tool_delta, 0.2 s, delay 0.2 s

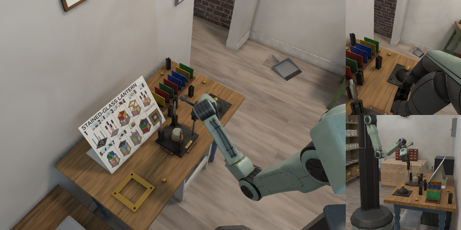R 116 1054 843, -30 93 22, 59 -1 81, 8, tips 21 37 148, 21 75 150, 8 54 76, -13 52 67. Base. Camera 1285, 0 79 61, 100 -1 0

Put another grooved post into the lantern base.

R475500560500500500492t502514496i502487496m500500500r500500500 B500500500
